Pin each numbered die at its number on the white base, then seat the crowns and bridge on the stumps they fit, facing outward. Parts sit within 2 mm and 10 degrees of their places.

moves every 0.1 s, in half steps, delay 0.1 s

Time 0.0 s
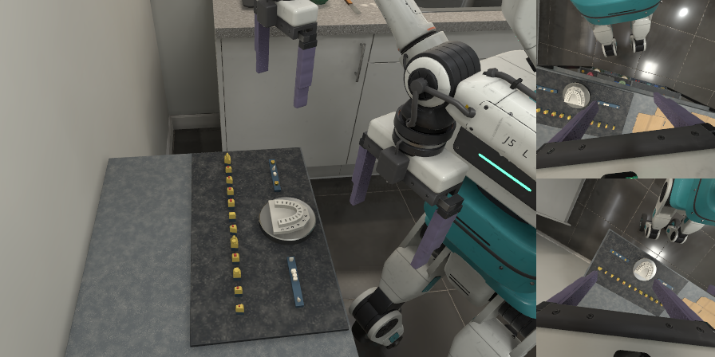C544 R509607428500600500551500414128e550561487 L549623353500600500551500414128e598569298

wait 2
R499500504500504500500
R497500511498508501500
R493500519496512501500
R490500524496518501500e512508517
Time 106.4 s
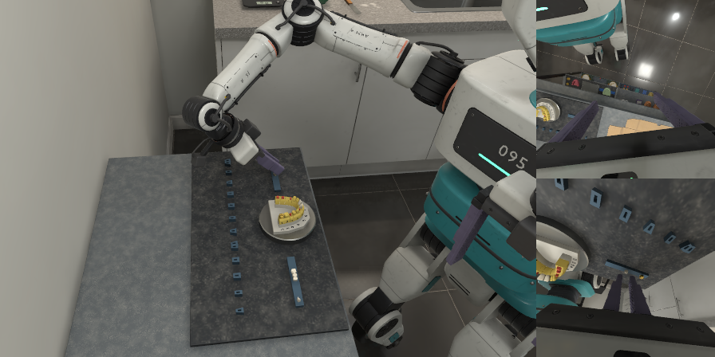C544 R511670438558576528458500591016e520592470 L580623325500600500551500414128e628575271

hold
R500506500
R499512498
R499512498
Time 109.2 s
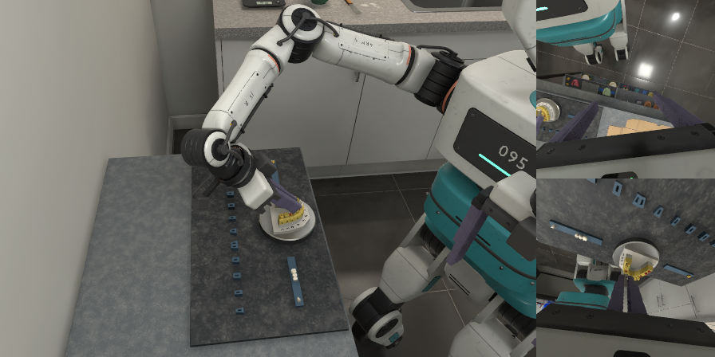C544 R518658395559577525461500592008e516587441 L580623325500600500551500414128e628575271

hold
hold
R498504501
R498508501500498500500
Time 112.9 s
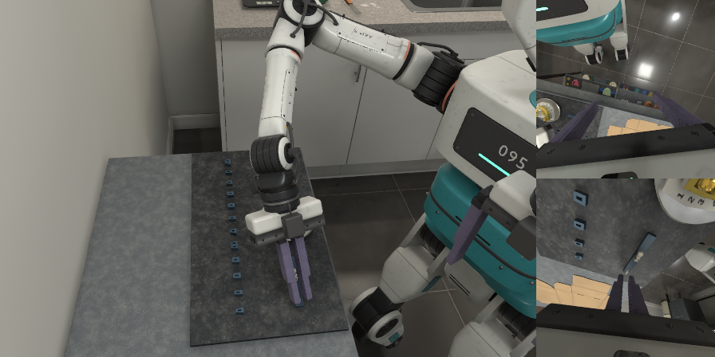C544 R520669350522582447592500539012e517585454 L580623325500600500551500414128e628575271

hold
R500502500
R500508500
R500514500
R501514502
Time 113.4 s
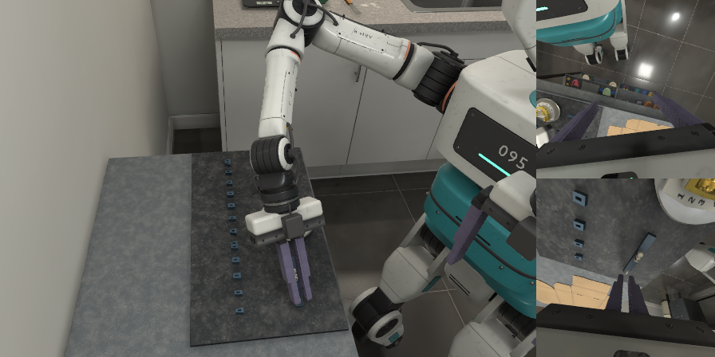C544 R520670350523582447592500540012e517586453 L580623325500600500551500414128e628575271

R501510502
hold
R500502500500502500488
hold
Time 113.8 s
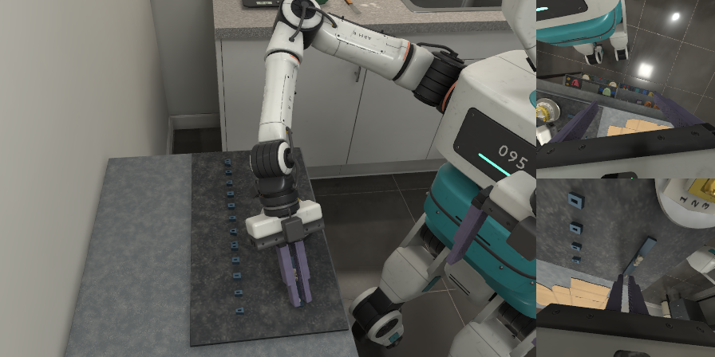C544 R520672350522582447592500539012e517586453 L580623325500600500551500414128e628575271

R500500500500500500500
hold
hold
hold
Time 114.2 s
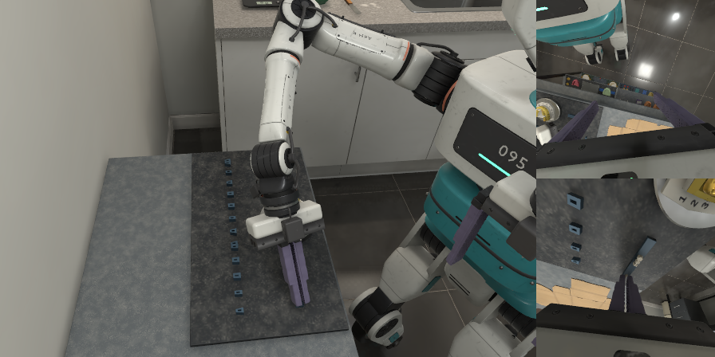C544 R520672350522582447592500539005e517586453 L580623325500600500551500414128e628575271

R500498500500498500500
R500486500503492503500
R502474501505484509500
R505462509509468516500
R506458519513452521500
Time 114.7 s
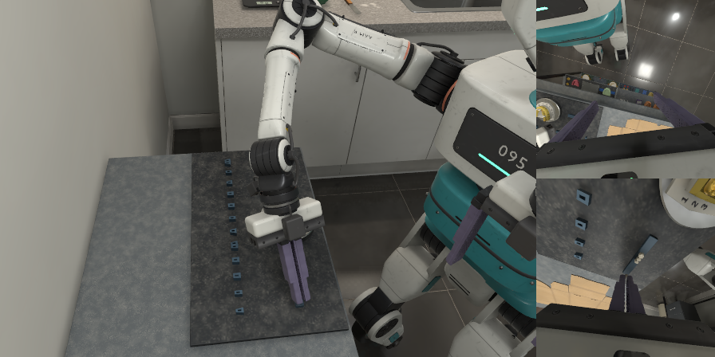C544 R521667351523585453586505552005e518583452 L580623325500600500551500414128e628575271

R505460532515442523500
R507464544517438520500
R507472552515434516500
R504478555515432514500
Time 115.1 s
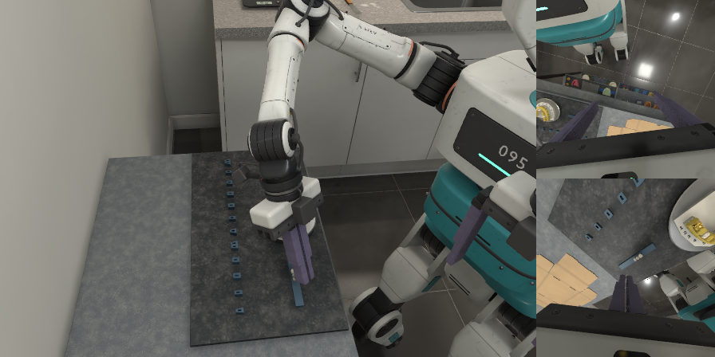C544 R522660358526593473557508582005e519579448 L580623325500600500551500414128e628575271

R503486560516432510500
R504492561516432506500
R504496561515430500500
R502496562513430496500e499500484
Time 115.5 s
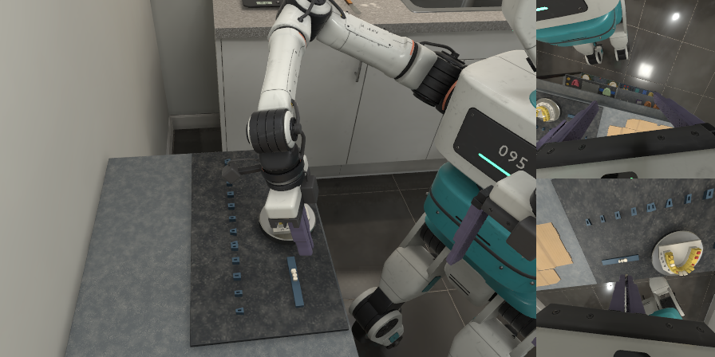C544 R523657372528596498508500600005e519579446 L580623325500600500551500414128e628575271

R503498564514432492500e499500484
R500498563515432487500
R498498561514432483500
R500498561513434479500
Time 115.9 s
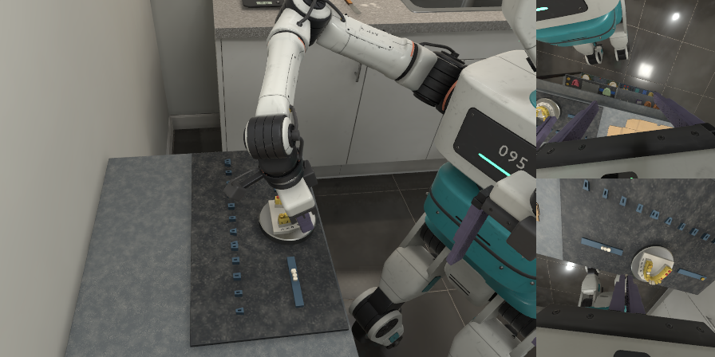C544 R523656385530593523456492590005e518581442 L580623325500600500551500414128e628575271

R499498559511438476500
R498502555511442474500
R498508540510456478500
R497512524506472486500
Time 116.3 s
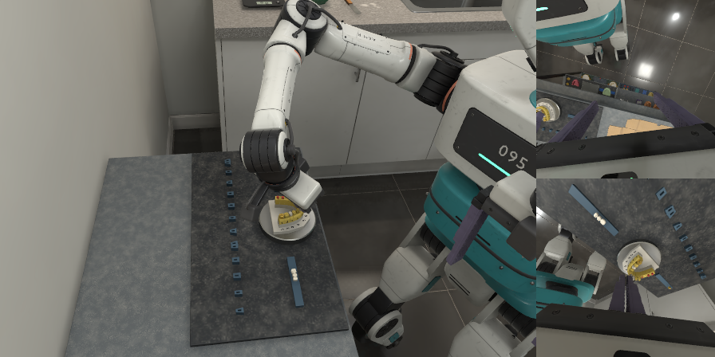C544 R523656398531584544421497561005e516585440 L580623325500600500551500414128e628575271

R499510511502486493500
hold
hold
hold
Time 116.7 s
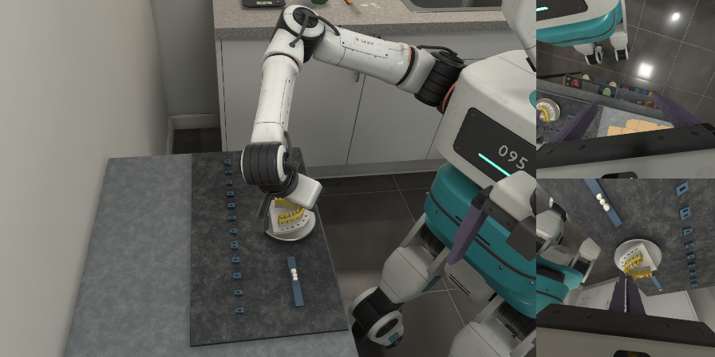C544 R522658400530582548415500553005e516586439 L580623325500600500551500414128e628575271

R499504498502504499500
R499508498502506501500
R500510500
R500508500
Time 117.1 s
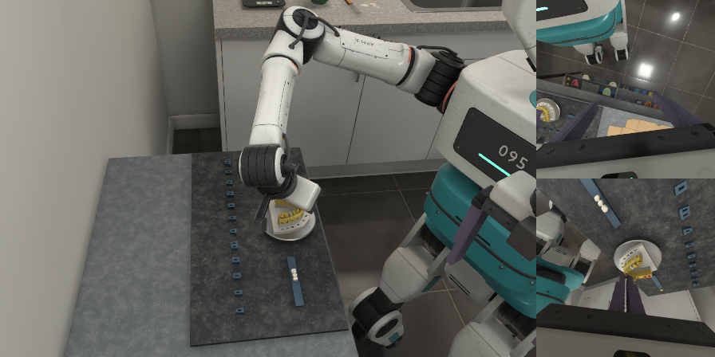C544 R522659400531582549417499555005e516587439 L580623325500600500551500414128e628575271

R500506500
R500506500
hold
hold
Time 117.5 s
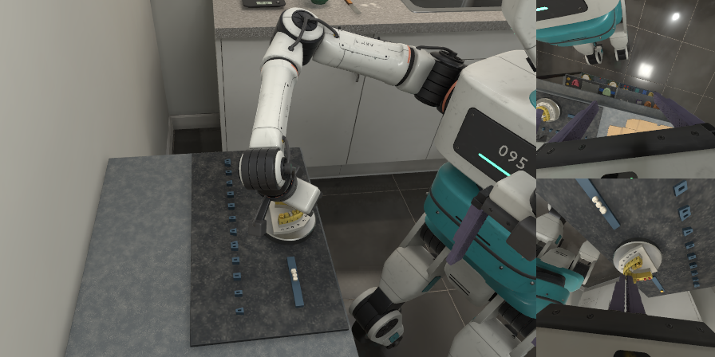C544 R522661400531582549417499555005e516587439 L580623325500600500551500414128e628575271

hold
R500502500
R500504500500500500510
R500504500500500500505
hold
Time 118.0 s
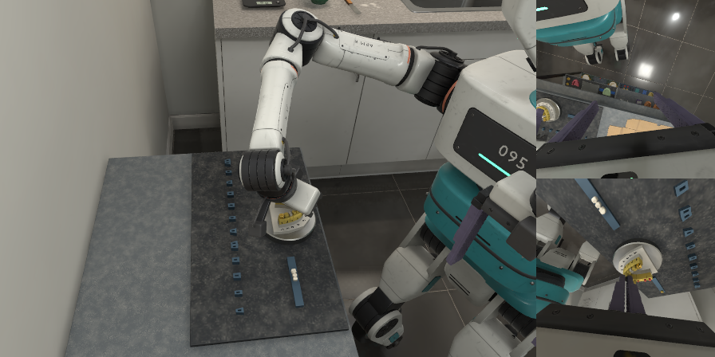C544 R522661400531582548417499555008e516587439 L580623325500600500551500414128e628575271

hold
hold
hold
R500498500
R500486500
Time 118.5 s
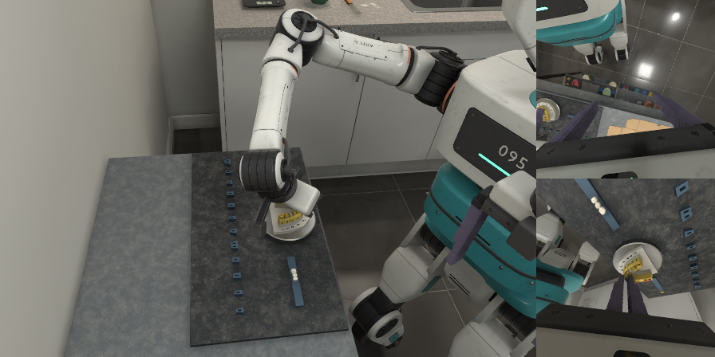C544 R522661400531582549417499555009e516587439 L580623325500600500551500414128e628575271

R500476494498498499508e506482500
R496480468484486501500
R492488440469474501500
R489494422461464503500
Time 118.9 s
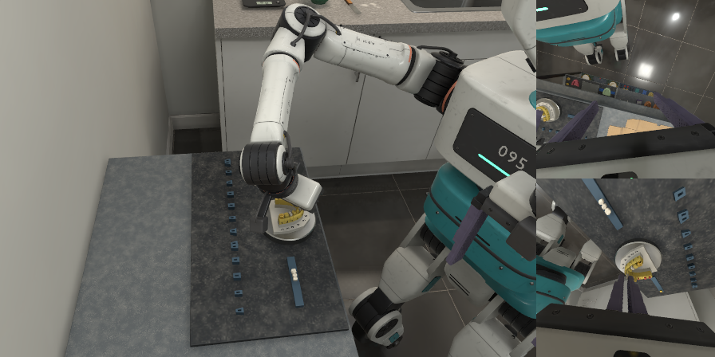C544 R522657395528586543413503549009e517584438 L580623325500600500551500414128e628575271

R488502412457460504500
R487514408459456508500
R489528414459456510500
R491546428462456513500
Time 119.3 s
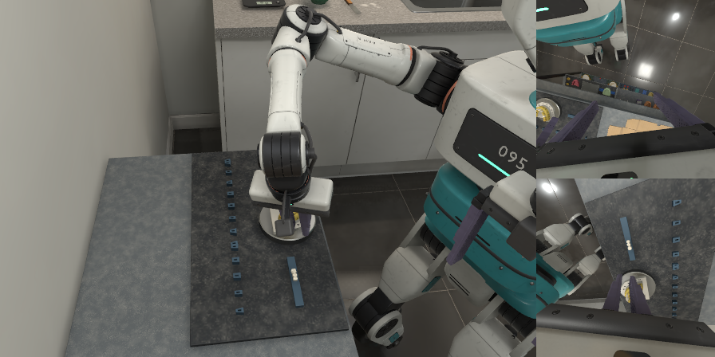C544 R519660374511598518401509512017e516586436 L580623325500600500551500414128e628575271

R491556444467460514500
R496552466476470511500
R498540486483482507500
R499522498e498504513
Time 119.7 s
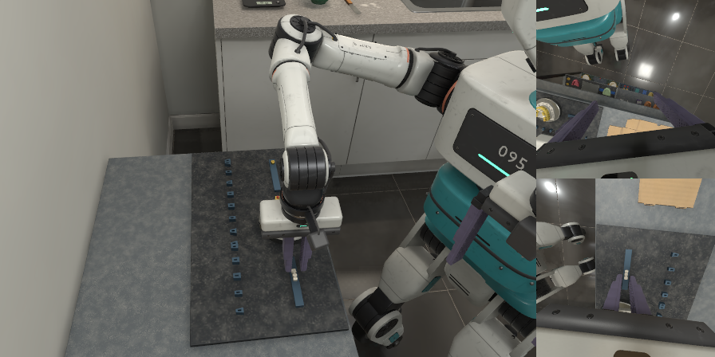C544 R518670365501600502401501489017e515591439 L580623325500600500551500414128e628575271

hold
hold
R500500500500500500500
R500502500
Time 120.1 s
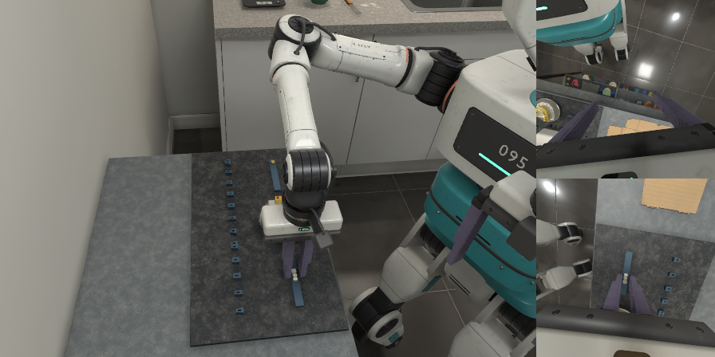C544 R518671365500600500401500487017e515590439 L580623325500600500551500414128e628575271

R500506500
R502510501
R501510502
R500508500
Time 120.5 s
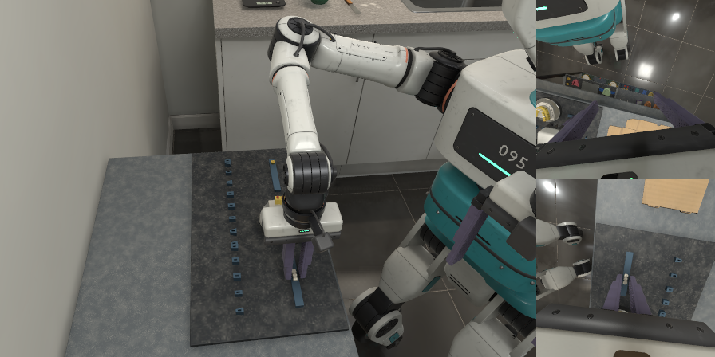C544 R518673365500600500401500487017e515591439 L580623325500600500551500414128e628575271

hold
R500502500500500500483
hold
hold
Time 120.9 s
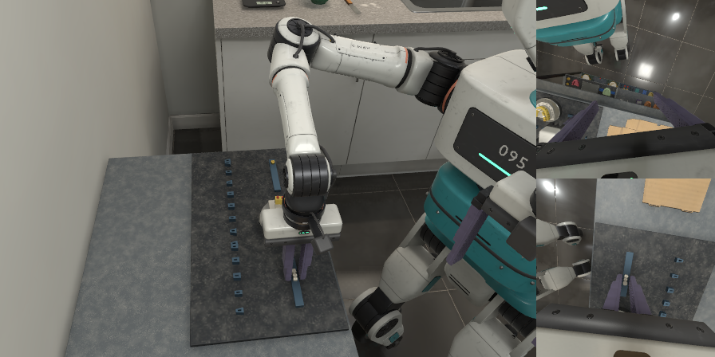C544 R518674365500600500401500487015e515591439 L580623325500600500551500414128e628575271

hold
hold
hold
R500498500500498500500
R500486500500494500500
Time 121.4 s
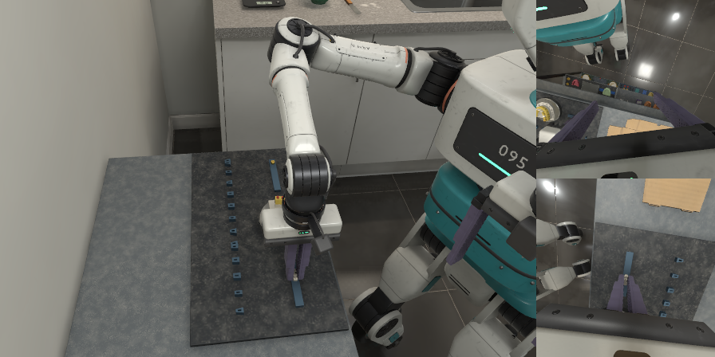C544 R518673365500600500401500486009e515591439 L580623325500600500551500414128e628575271

R499472502500488500500
R498458513500472500500
R498448528500456500500
R498448549500446500500
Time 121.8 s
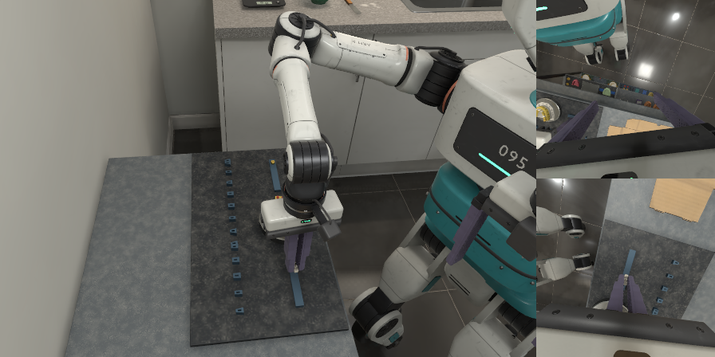C544 R518664370500600499408499461009e515588443 L580623325500600500551500414128e628575271

R496456564502438499500
R493470575502436499500
R493482581502436499500
R492492584502436499500e519508578
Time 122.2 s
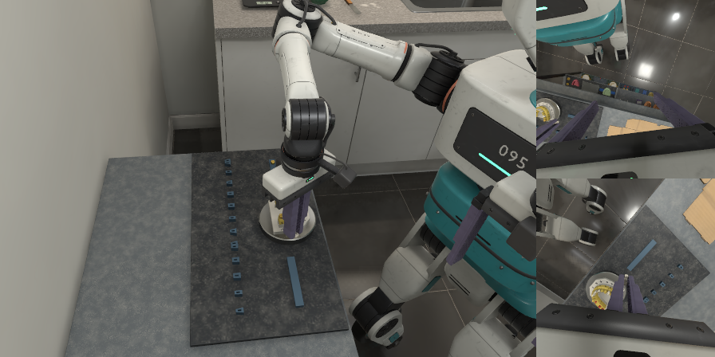C544 R516658384500600499432499427009e518589460 L580623325500600500551500414128e628575271

R494496583502436499500
R495500581502438499500
R493502573502444499500
R493508554502458499500
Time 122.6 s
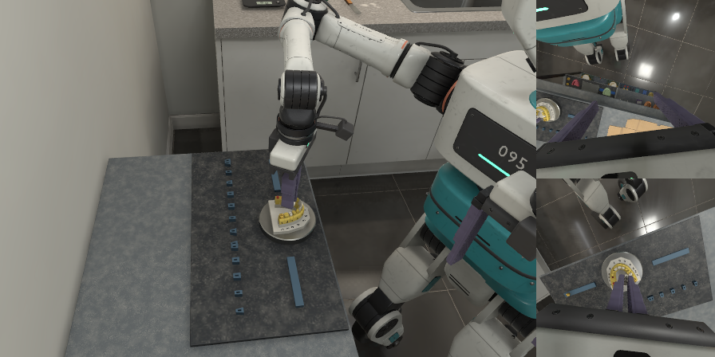C544 R515658402500600500472500404009e523593477 L580623325500600500551500414128e628575271

R497512532502472499500
R500510513
R499504502500496500500
hold
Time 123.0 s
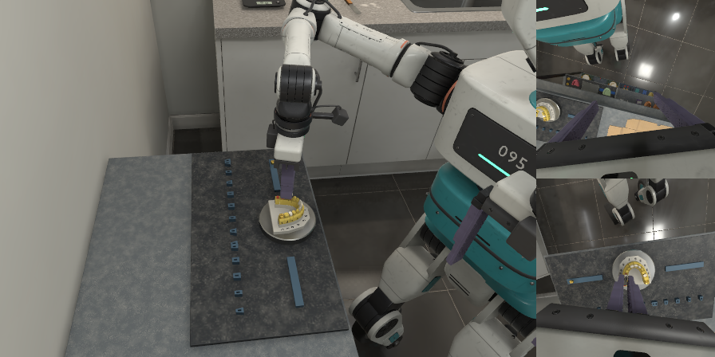C544 R515659406500600500485500401009e525595480 L580623325500600500551500414128e628575271

R500500500
hold
R500504500
R500508500
R501508502
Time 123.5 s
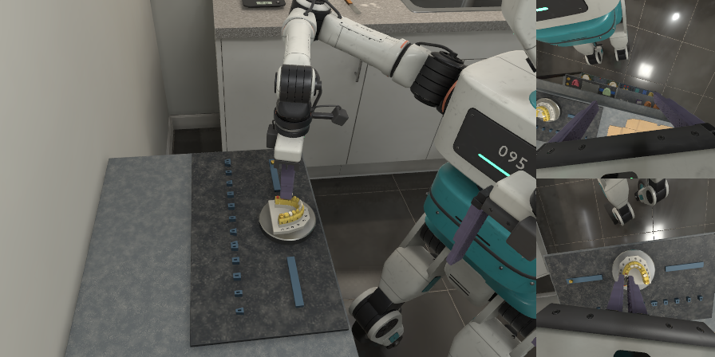C544 R515660406500600500485500401009e525596481 L580623325500600500551500414128e628575271

R501506502
R500506500
R499506498
hold
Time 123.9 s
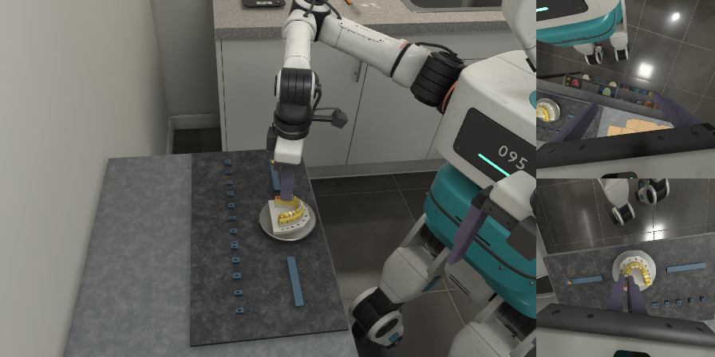C544 R515662406500600500485500401009e525596481 L580623325500600500551500414128e628575271

R500502500
hold
hold
R502502499
R502504499502498499510
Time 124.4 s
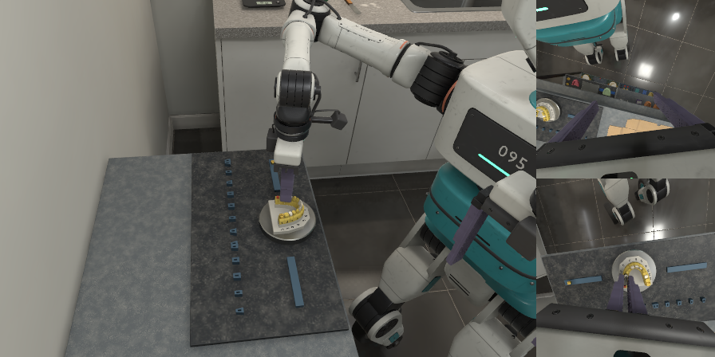C544 R515662406500600500485500401009e525596481 L580623325500600500551500414128e628575271

R500502500502498499504
R498500501500500500500
R500500500
R500498500500500500504
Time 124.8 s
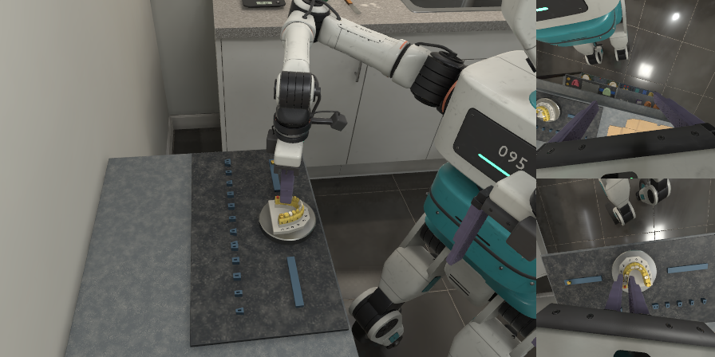C544 R515662406500600500485500401013e525596480 L580623325500600500551500414128e628575271

R501486502502502501500
R498474509505508503500
R493474533512526505500
R487480560519544507500e510486512
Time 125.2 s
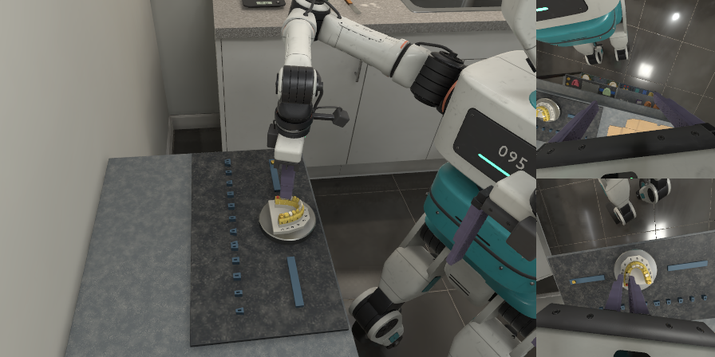C544 R514658410499600505476505403017e525595481 L580623325500600500551500414128e628575271

R484488578524554511500
R484494586527558515500
R485498588527558519500
R485500588528558523500
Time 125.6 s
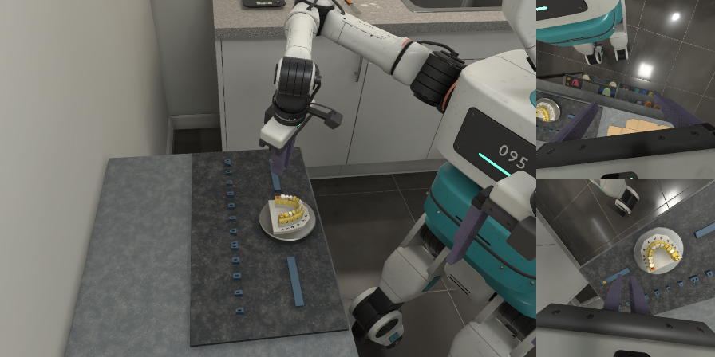C544 R511656428494597525437516424017e528594485 L580623325500600500551500414128e628575271

R486510586526558525500
R488524579525556528500
R491540567524552530500
R493552552522548531500e493508492
